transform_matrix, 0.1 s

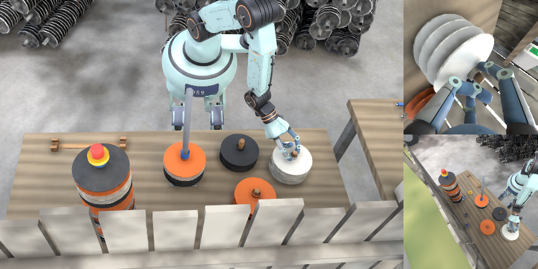R 411 303 94, 60 52 -61, 46 40 79, 35, tips 0 28 103, 21 11 149, -22 11 149. Base. Camera 1224 -177 1335, -59 10 -80, 7 99 7
matrix: -0.657 0.459 0.598 0.411 0.754 0.401 0.520 0.303 -0.001 0.793 -0.610 0.094; gripper: 0.035; thumb: 0.000 0.028 0.103; index: 0.021 0.011 0.149; middle: -0.022 0.011 0.149
base: 0.000 0.000 0.000

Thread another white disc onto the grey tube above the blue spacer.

matrix: -0.656 0.461 0.597 0.411 0.755 0.402 0.518 0.303 -0.001 0.791 -0.612 0.095; gripper: 0.020; thumb: 0.000 0.028 0.102; index: 0.010 0.007 0.146; middle: -0.011 0.008 0.146
